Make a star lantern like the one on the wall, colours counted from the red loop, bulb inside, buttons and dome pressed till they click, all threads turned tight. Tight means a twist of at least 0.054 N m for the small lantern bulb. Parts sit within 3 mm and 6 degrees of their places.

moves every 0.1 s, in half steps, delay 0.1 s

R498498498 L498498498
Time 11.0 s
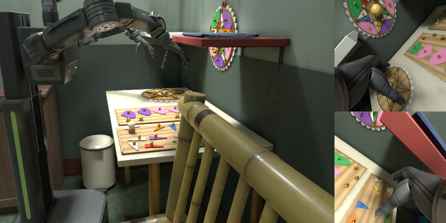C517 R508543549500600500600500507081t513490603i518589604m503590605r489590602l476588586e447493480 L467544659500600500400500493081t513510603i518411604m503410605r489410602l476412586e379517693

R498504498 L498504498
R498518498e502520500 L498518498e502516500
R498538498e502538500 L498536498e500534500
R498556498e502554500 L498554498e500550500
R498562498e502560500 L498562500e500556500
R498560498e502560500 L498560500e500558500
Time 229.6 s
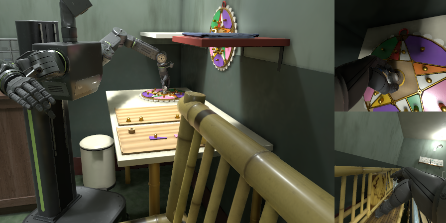C517 R434547401569569480532445423081t513490603i518589604m503590605r489590602l476588586e331555457 L496598701482591464458459419027t513480605i520441606m506441605r492466555l482468550e425518685

L501500496500586500500t500492498i499504499m500502499r500500498l500499499
L503500492500614500500t500487497i499507498m500504498l501500498
L503498492500630500500r500500497
L503498492500638500500i499508498m499506498l501500498
L501498492501642498500r500500498l500500498
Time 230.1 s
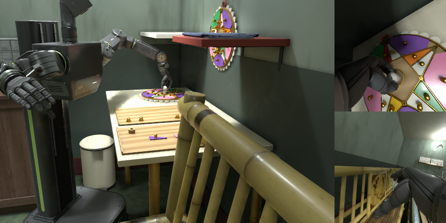C517 R434547401569569480532445423081t513490603i518589604m503590605r489590602l476588586e331555457 L496599701465591479422459453025t513478604i520441605m506441605r492466553l483467548e424520686

L499498491501644498500r500500498l500500498
L497498490501644498500r500500498l500500498
L494498492501644498500
L494498492500644500500t502490498r500500498l500499498
L492498493500644500500
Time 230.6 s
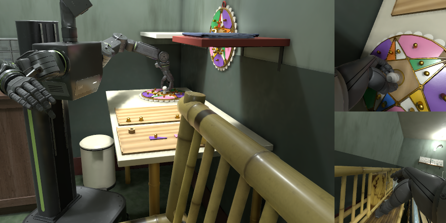C517 R434547401569569480532445423081t513490603i518589604m503590605r489590602l476588586e331555457 L496599701465591520421459546025t512478604i520441605m504441605r492467550l482467545e426527687

L492498493500644500500
L491498495500640500500r500499499l500499499
L491498497500624500500
L492498497500602500500
L494498498500568500500
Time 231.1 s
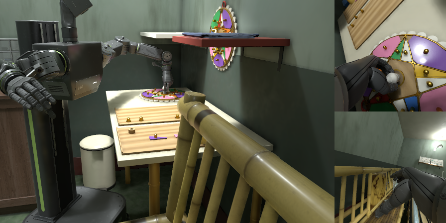C517 R434547401569569480532445423081t513490603i518589604m503590605r489590602l476588586e331555457 L496599701492591540484459590025t512479604i520442605m504442605r492466548l482466543e429530687

Lt503488497m501505499r500499499l500499499
hold
hold
hold
hold
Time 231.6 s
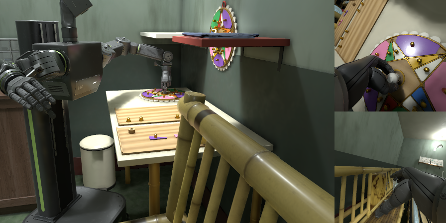C517 R434547401569569480532445423081t513490603i518589604m503590605r489590602l476588586e331555457 L496599701505592540511460591025t512480604i520443605m505442605r492465547l482465542e430531687

L496496499t501491498i499504499m500503499r500499500e501488498
L496496499500494500500t500497500i500501500m500501500e501486498
L499496497500474500500t500501500i500499500m500499500r500501500e501486498
L503498497500448500500i500499500m500499500r500501500
L507498498500414500500t501501500i500498500m500498500
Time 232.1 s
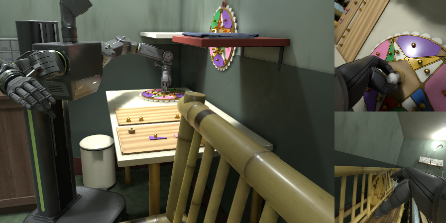C517 R434547401569569480532445423081t513490603i518589604m503590605r489590602l476588586e331555457 L496599700502592540505460591028t512482605i520442605m505441605r492465547l482465542e431529687

L508498501500386500500t501502500i500497500m500498500
L508498503500368500500t501503500i500497500m500497500
L507498505501362498500
L505498504501358498500i500498500r500500502l500501501
L505500504501358498500m500499500r500501503l500502504
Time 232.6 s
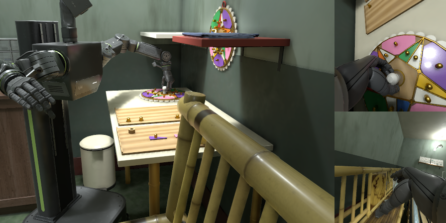C517 R434547401569569480532445423081t513490603i518589604m503590605r489590602l476588586e331555457 L496599700472591530439459567034t513485605i520438605m505438605r492465547l482465542e429527686

L504498506499358497500r499499504l500501503
L502498507499358497500r500501505l501501505
L501498509499356497500t500499500
L499498508501356498500r500501503l501501503e505454487
L498498506501356498500r500500502
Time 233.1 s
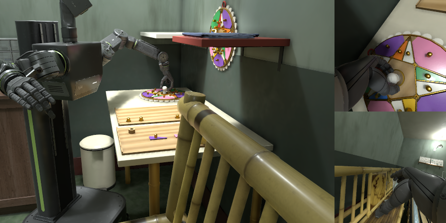C517 R434547401569569480532445423081t513490603i518589604m503590605r489590602l476588586e331555457 L496599701460591490412459478035t513485605i520437605m505437605r492466554l482467549e427518685

L496498505501360498500l500500501
L496500505499376497500l500500501
L496500505501398498500
L497500503500434500500
L499498502500464500500
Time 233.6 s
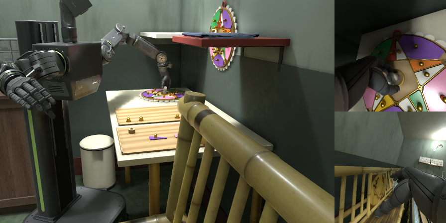C517 R434547401569569480532445423081t513490603i518589604m503590605r489590602l476588586e331555457 L496599701480591465454459421035t513484605i520437605m505437605r492466555l482467550e429512683

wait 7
L500500500
hold
hold
L497500501t500494500i500505500m500505500
L495500502
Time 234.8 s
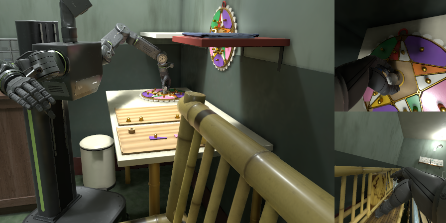C517 R434547401569569480532445423081t513490603i518589604m503590605r489590602l476588586e331555457 L496599701482591463459459418034t513484605i520437605m505437605r492466555l482467550e430512683

Lt500494500i500505500m500505500
L497500501500504500500t500499500i500505500m500501500
L500500500500524500500t500496499i500501500m500502499
L501500498500552500500t500491498i499503499m500504499r500500499l500500499
L501500496500586500500t500486497i499504499m500506498r500500497l500500498
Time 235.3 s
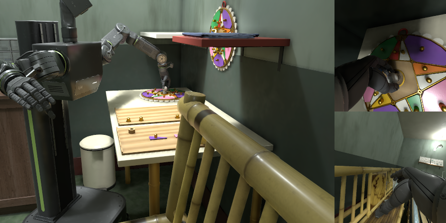C517 R434547401569569480532445423081t513490603i518589604m503590605r489590602l476588586e331555457 L496599701481591464456459420027t513481605i520442606m505441605r492466555l482467550e429512683

L502498494500612500500i499505498l501500498
L502500494500630500500t500487497i499506499m500507498l501500498
L502500494501638498500i499507499r500500498l501500498
L500500494501642498500r500500498l500500498
L498500493501644498500r500500498l500500498
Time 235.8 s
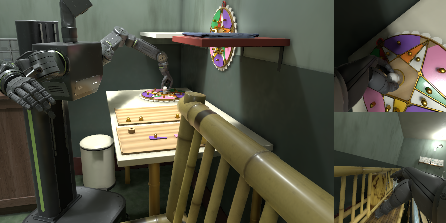C517 R434547401569569480532445423081t513490603i518589604m503590605r489590602l476588586e331555457 L496599701460591489412459477024t513479605i520442606m505441605r492466552l483467547e427519685

L498500493500644500500
L496500492500644500500t499488497r500500498l500500498
L494500494500644500500
L494500494500644500500
L493500495500644500500r499499499l500499499
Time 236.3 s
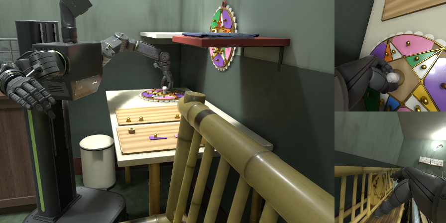C517 R434547401569569480532445423081t513490603i518589604m503590605r489590602l476588586e331555457 L496599701467591524426459554024t513478605i520442606m505441605r492466549l482467544e428525686

L492500497500640500500
L492500497500624500500
L492498499500602500500
L496498501500568500500t502487497r500499499l500499499
L496498499
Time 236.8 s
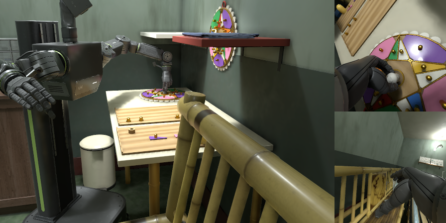C517 R434547401569569480532445423081t513490603i518589604m503590605r489590602l476588586e331555457 L495599701500591541501459591024t512479605i520443606m505442605r491466548l482466543e431529686

hold
hold
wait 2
Lt501490498i500504499m500505499r500499500
L498496499500496500500t500497500i500501500m500502500
L501498498500476500500t500501500i500499500m500499500r500501500
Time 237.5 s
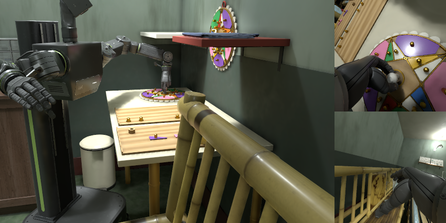C517 R434547401569569480532445423081t513490603i518589604m503590605r489590602l476588586e331555457 L496599701504591540511459591025t512479605i520443606m505442606r491465547l482465543e431529686

L505498498500448500500t500501500i500498500m500499500r500501500
L507500498500414500500t500501500i500498500m500498500
L509500499500388500500t500502500i500497500m500497500
L506500500500370500500t501505500i500496500m500495500r500500501l500500501
L506498502501366498500t501504499m500497499r500502502l500501503
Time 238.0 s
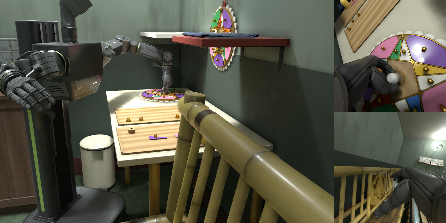C517 R434547401569569480532445423081t513490603i518589604m503590605r489590602l476588586e331555457 L496599700485591538468459585031t512483605i520439606m505438606r492465547l482465543e430528686

L505498504499378497500t501502499r500501505
L503498503499400497500l501501504
L503498503499434497500t500499500r500500503l500500503
Lr500500502
L500498500500484500500m500501500r500500502l500500501
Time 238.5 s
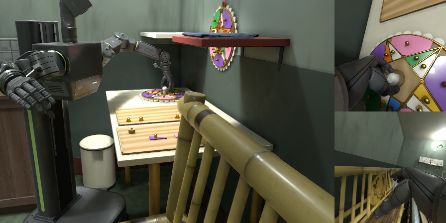C517 R434547401569569480532445423081t513490603i518589604m503590605r489590602l476588586e331555457 L496599700464591520420459544036t513485604i520437606m505436605r492466553l482466547e428524686

L500498500500494500500l500500501
Lr500500502
Ll500500501
Lt500497500i500504499m500502500l501501502
L498498499t500495500i500506499m500504500
L497498501i500506500m500504500
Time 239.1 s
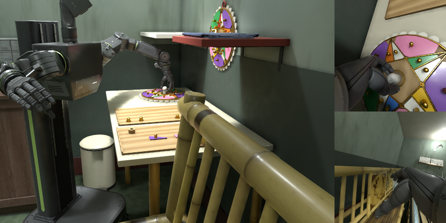C517 R434547401569569480532445423081t513490603i518589604m503590605r489590602l476588586e331555457 L496599700463591518418459541034t513484604i520437606m505438605r492467555l482467549e428524686

Lt499500500m500504500
L497500501500504500500t500501500i500504500m500504500
L498500499500522500500t500496499i500502499m500501499
L496500499500544500500t501488498i499505499m500504499r500499498l500500498
L495500496500574500500t501481495i499508497m500507497r500500497
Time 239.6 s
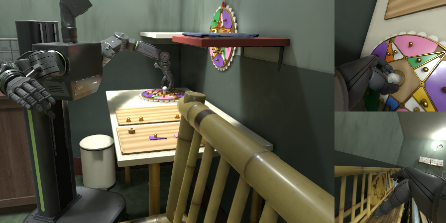C517 R434547401569569480532445422081t513490603i518589604m503590605r489590602l476588586e331555457 L496599701464591520421459546027t513482604i520443605m505442605r492467555l482467550e428525686

L495500496500598500500t501481495i498510497m500509497l501500498
L493500495500612500500i498511497m500510497r500500498l501500498
L493500495500620500500t501482495r500500498
L492500497500622500500r500500498l500500498
L492500499500620500500r500500498l500500498
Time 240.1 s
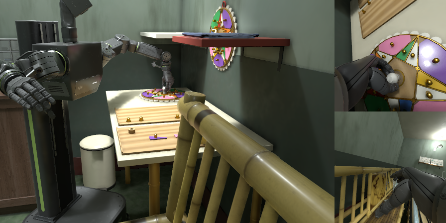C517 R434547401569569480532445423081t513490603i518589604m503590605r489590602l476588586e331555457 L496599700482591537460459582024t513480604i520443605m505442605r492466552l483467547e429527687

L494500500500606500500e514500496
L496500501500588500500r500500498l500500498
L498500499500558500500
L498500499
Lt500484496i499509498m499507498r500499499l500499499
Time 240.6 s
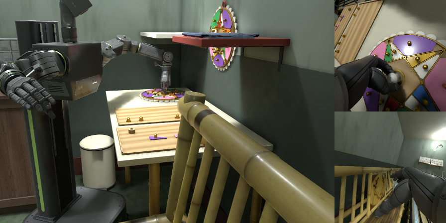C517 R434547401569569480532445423081t513490603i518589604m503590605r489590602l476588586e331555457 L496599700509591539521460589024t514480604i520443605m505443605r492467549l482467544e432528686

Lt499486496i500508498m500506498
Lt499484496r500499499
Lt499482495i499510498m500507497l500499499
Lt499485496i499507498m500506498
L500498500t500495499i499502499m500502499e501494498
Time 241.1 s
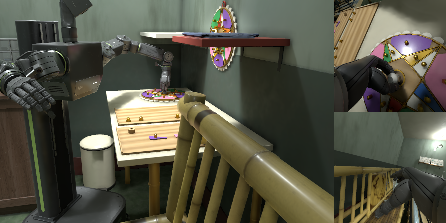C517 R434547401569569480532445423081t513490603i518589604m503590605r489590602l476588586e331555457 L496599700511591539526460588024t514480604i520444605m505443605r492466548l482466543e432528686

L500496500500498500500t500501500i500499500m500499500l500501501e505488498
L500498500500476500500t500501500i500499500m500499500e505486498
L503500499500450500500t500502500i500498500m500498500
L505500498500414500500t500502500i500498500m500498500
L507500498500388500500t500504500i500497500m500497500
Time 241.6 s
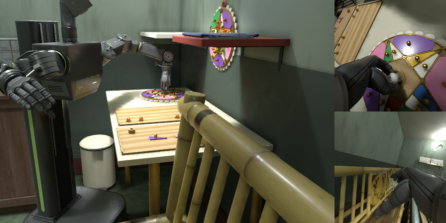C517 R434547401569569480532445423081t513490603i518589604m503590605r489590602l476588586e331555457 L496599700507591540517460590029t514482605i520441605m505441605r492465548l482467544e432526686

L506498500500370500500t500503500i500497500m500497500r500500501
L506498502500366500500t499501500l501501502
L506498502498378499500i500498500r500501505l501501504
L503498503499398497500t499499500m500499500r500501504
L504498501499434497500
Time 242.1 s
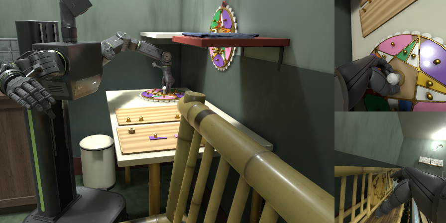C517 R434547401569569480532445423081t513490603i518589604m503590605r489590602l476588586e331555457 L496599700475591533446459573035t514485605i520438605m505438605r492466550l482467546e431523686

L502498501501464498500r500500502l500500502
L500500500500486500500
Lr500500502
Ll500500501
Lr499500502
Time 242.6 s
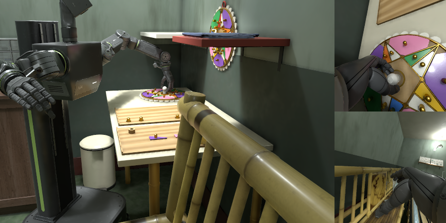C517 R434547401569569480532445423081t513490603i518589604m503590605r489590602l476588586e331555457 L496599700467591524427459555035t513485605i520437605m505437605r492467554l482468549e430521685

Lt499497500i500503500m500502500
L498496499t499495500i500505500m500505500r500500501
L499496502t500495500
Lt500500499i500505500m500505500
L500500500500504500500t500501500i500505500m500505500
L498500499500524500500t500496500i499501500m500501500
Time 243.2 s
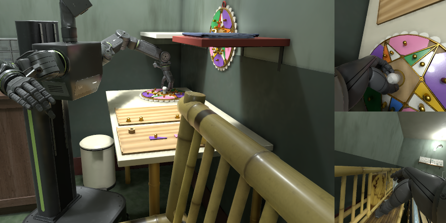C517 R434547401569569480532445423081t513490603i518589604m503590605r489590602l476588586e331555457 L496599701467591524427459555028t513482605i520442605m505441605r492467556l482468550e430521685

L496500499500550500500t501487498i499503499m500503499r500499498l500499499
L492500497500584500500t502480495i499506498m500506497r500500497l501500498
L492500497500612500500t501479494i499509498m500508497l501500498
L492500497500630500500i499511497m500510496r500500498l501500498
L491500497500636500500t498481494r500500498l501500498
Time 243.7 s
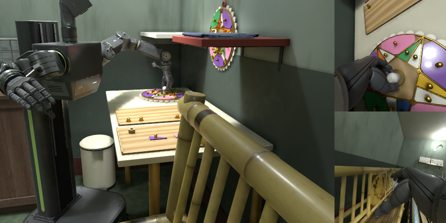C517 R434547401569569480532445423081t513490603i518589604m503590605r489590602l476588586e331555457 L496599701479591535452459578024t515479604i520442605m505442605r492466553l483467548e430524686

L492500497500624500500r500500498l500500498
L494498498500602500500t494482494r500500498l500500498e511502498
L498498499500568500500
Lt490483495r500500498l500499498
hold
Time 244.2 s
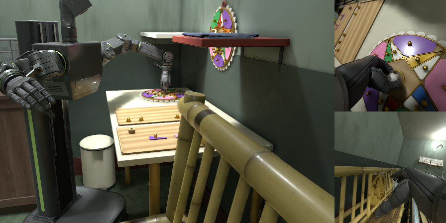C517 R434547401569569480532445423081t513490603i518589604m503590605r489590602l476588586e331555457 L495599701509591540520459589021t520477604i520444605m505443605r492466550l483467545e432526686

Lt487484495i499508498m500511496r500499498
hold
hold
Lt494489497i499506498m500508497
L504498499t496496499i500502499m500503499
Lt500501500i500499500m500499500
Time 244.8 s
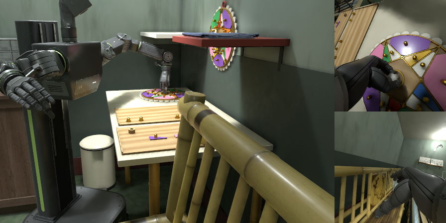C517 R434547401569569480532445423081t513490603i518589604m503590605r489590602l476588586e331555457 L495599701512591539526459588020t521476604i520445605m504442605r492466548l482466544e432526686

Lt499501500i500499500e505494498
L503498499t498502500i500498500m500498500
Lt498502500i499498500m500498500
L501494498t497506500i499494500m500495500r500500501l500500501e503488497
L501490498t493509501i499492500m500494500r500501504l500500503e504482495
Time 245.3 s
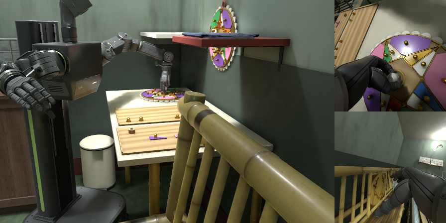C517 R434547401569569480532445422081t513490603i518589604m503590605r489590602l476588586e331555457 L496599701512591539526459587027t522480604i520441605m504439606r492466548l482466544e433525685

L498478495497496501500t492508500r500501503l500501502e502476494
L496466486495490502500t494504500i500497500m501498500l500501504e501468492
L492452463486470504500t497501500r500500502e493452489
L488442437476450502500l500500503
L483434409466430501500
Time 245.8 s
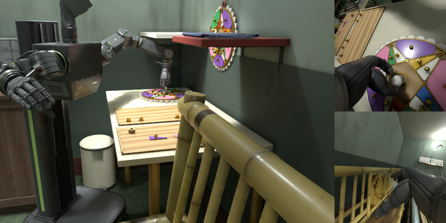C517 R434547401569569480532445423081t513490603i518589604m503590605r489590602l476588586e331555457 L495593697507593536519463591041t513488604i520434605m505434606r492467552l482467548e433520684

L478432393458416498500r499500502
L475438385455408495500l500500501e411458499
L473450389455408490500e395480503
L474472404460422488500r500500501e400502507
L480492425468440489500e419514508
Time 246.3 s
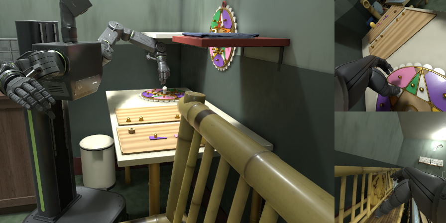C517 R434547400569569480532445422081t513490603i518589604m503590605r489590602l476588586e331555457 L491582676497599512465488593041t513488605i520434605m505434606r491467555l482467550e421509683

L487506451479462493500e446522509
L494512475e470522508
L498510489
L499508496
hold
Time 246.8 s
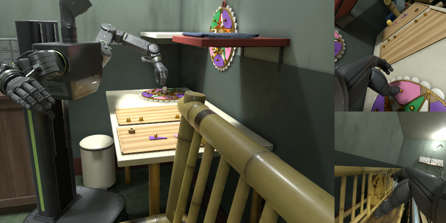C517 R434547401569569480532445423081t513490603i518589604m503590605r489590602l476588586e331555457 L489583668500600501445499584041t513488605i520434605m505434606r492467555l482467550e410512684

hold
hold
hold
Le497512503
Le488530509
Le483548513
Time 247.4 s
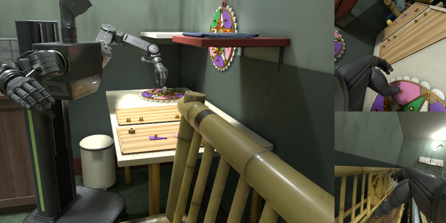C517 R434547401569569480532445422081t513490603i518589604m503590605r489590602l476588586e331555457 L489583668500600500445500584041t513488605i520434605m505434606r492467555l482467550e409514685

Le482560515
Le480568514
Le483572513
L500500500e488572511
Le491564507
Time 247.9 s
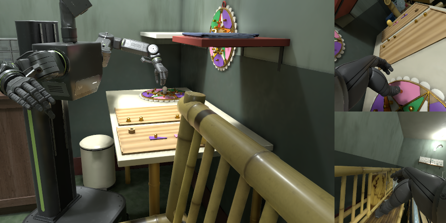C517 R434547401569569480532445423081t513490603i518589604m503590605r489590602l476588586e331555457 L489583668500600500445500584041t513488605i520434605m505434606r492467555l482467550e406527688

hold
hold
hold
hold
hold
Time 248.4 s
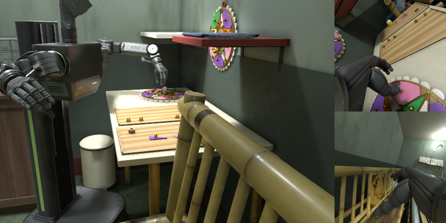C517 R434547401569569480532445422081t513490603i518589604m503590605r489590602l476588586e331555457 L489583668500600500445500584041t513488605i520434605m505434606r492467555l482467550e405532688

L496508486498504499500t500498500i500501500m500502500
L492520468498510499500
L486542431500522500500t500491499i500504500m500505499r500499499l501500499
L480560395500532500500t500499500i500501500m500501500r500500501l501500500
L473566365500544500500t500493499i500504500m500504499r500500499l500500499
L467560346498550499500t499502500i500501500m500499500r500500501l500500501
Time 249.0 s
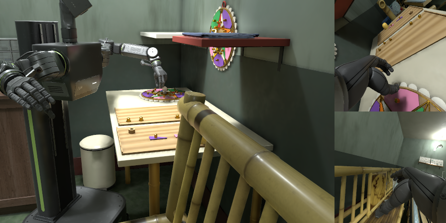C517 R434547401569569480532445423081t513490603i518589604m503590605r489590602l476588586e331555457 L487589659500600500454500589033t513482604i520436605m505438605r492466555l482467550e407533688

L464542337498552499500
L463524332498554499500
L463510332498554499500
L463504332497554501500l500500499
L463500332497554501500
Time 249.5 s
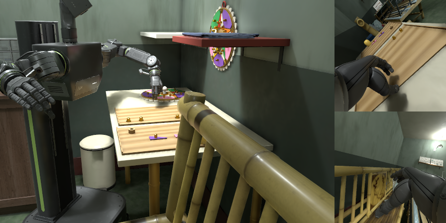C517 R434547401569569480532445422081t513490603i518589604m503590605r489590602l476588586e331555457 L480597624500600500490500600034t512484604i520437605m505437605r492466556l482467551e424535688

L463498332497554501500
L462498332498554499500e656540447
L462498332498554499500e664538426
L463498334498554499500e669532400
L466500344498550499500e657530385
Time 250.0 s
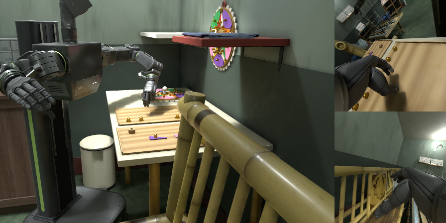C517 R434547400569569480532445423081t513490603i518589604m503590605r489590602l476588586e331555457 L473597591500600500527500596034t512484604i520437605m505437605r492466556l482467550e455543677

L470506369498542499500
L476512400498532499500
L483516439498520499500
L492516470
hold
